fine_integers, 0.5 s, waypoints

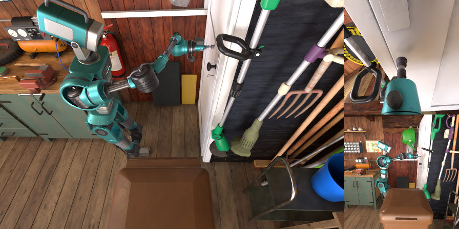R 605 83 1257, 100 0 1, 0 100 -1, 40. Camera 452 -742 1811, -6 59 -80, 100 3 -5
60521,8313,125667,-25,15655,-78,4000

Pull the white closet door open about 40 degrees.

63597,8179,125517,55,15686,-40,0
